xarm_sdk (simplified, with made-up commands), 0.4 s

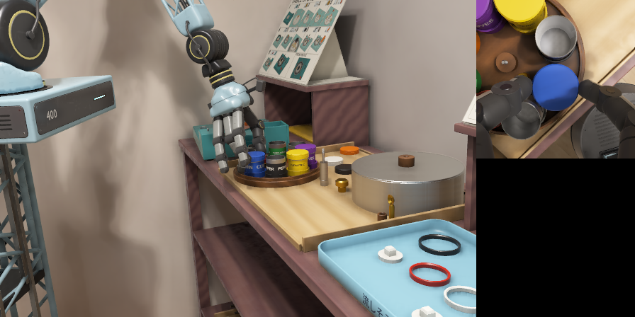R 486 290 86, 36 -13 -93, -33 -94 0, 50, tips 0 -38 175, 30 94 176, 0 35 177, -30 95 176. Camera 700 -925 402, -20 95 -26, 98 18 -7
arm.set_servo_cartesian([486.4, 289.9, 86.3, 180.0, -22.2, -19.3])
arm.set_gripper_position(277)
arm.move_thumb(0.0, -37.7, 174.8)
arm.move_index(30.3, 94.4, 176.3)
arm.move_middle(0.0, 35.3, 176.6)
arm.move_ring(-30.3, 94.9, 176.3)

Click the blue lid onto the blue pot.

arm.set_servo_cartesian([495.9, 293.0, 104.9, 180.2, -21.1, -19.6])
arm.set_gripper_position(300)
arm.move_thumb(0.0, -39.7, 174.8)
arm.move_index(30.3, 94.5, 176.2)
arm.move_middle(0.0, 37.2, 176.6)
arm.move_ring(-30.3, 94.8, 176.4)
